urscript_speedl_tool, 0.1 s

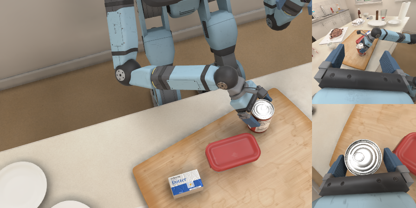R 267 1169 633, 67 65 -37, -49 0 -87, 94. L 374 948 887, -55 14 -82, -76 33 56, 94. Camera 2192, -6 86 50, 100 7 0

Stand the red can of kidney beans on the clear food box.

speedl(in_tool([-0.001, -0.004, 0.007, 0.00, 0.00, 0.00]), a=5) # right
rq_move(0) # right
speedl(in_tool([0.000, 0.000, 0.000, 0.00, 0.00, 0.00]), a=5) # left
rq_move(0) # left
